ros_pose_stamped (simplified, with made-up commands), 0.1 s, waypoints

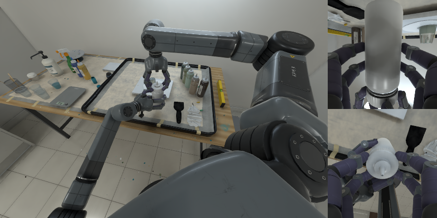R 574 -293 993, 0 0 -100, -45 -89 0, 50, tips 23 -34 175, 22 34 175, -22 32 175, -22 -32 176. L 574 -295 910, 33 -88 -35, 93 36 0, 64, tips 22 42 175, 22 -41 175, -22 -39 175, -22 41 175. Camera 116 -43 1403, 54 -35 -76, -54 -84 0
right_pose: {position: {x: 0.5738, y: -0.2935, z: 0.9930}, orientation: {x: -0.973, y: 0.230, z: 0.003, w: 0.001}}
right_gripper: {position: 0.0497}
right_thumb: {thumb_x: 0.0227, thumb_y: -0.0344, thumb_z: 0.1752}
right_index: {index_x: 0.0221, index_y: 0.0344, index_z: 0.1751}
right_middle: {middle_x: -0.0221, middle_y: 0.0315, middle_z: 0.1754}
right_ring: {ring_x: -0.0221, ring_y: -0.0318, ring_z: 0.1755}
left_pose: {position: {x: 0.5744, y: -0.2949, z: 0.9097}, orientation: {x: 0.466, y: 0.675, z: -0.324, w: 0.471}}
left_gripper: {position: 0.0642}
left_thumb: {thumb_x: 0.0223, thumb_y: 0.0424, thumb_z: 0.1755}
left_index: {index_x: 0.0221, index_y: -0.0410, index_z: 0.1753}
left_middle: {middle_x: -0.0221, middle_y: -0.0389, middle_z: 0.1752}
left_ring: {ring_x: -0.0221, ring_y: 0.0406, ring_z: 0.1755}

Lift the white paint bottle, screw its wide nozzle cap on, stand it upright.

right_pose: {position: {x: 0.5740, y: -0.2924, z: 0.9916}, orientation: {x: -0.974, y: 0.227, z: 0.000, w: 0.003}}
right_gripper: {position: 0.0361}
right_thumb: {thumb_x: 0.0221, thumb_y: -0.0135, thumb_z: 0.1687}
right_index: {index_x: 0.0241, index_y: 0.0044, index_z: 0.1651}
right_middle: {middle_x: -0.0201, middle_y: 0.0055, middle_z: 0.1673}
right_ring: {ring_x: -0.0201, ring_y: -0.0048, ring_z: 0.1665}
left_pose: {position: {x: 0.5730, y: -0.2943, z: 0.9120}, orientation: {x: 0.465, y: 0.674, z: -0.325, w: 0.473}}
left_gripper: {position: 0.0499}
left_thumb: {thumb_x: 0.0221, thumb_y: 0.0218, thumb_z: 0.1709}
left_index: {index_x: 0.0221, index_y: -0.0106, index_z: 0.1670}
left_middle: {middle_x: -0.0221, middle_y: -0.0096, middle_z: 0.1670}
left_ring: {ring_x: -0.0221, ring_y: 0.0100, ring_z: 0.1670}
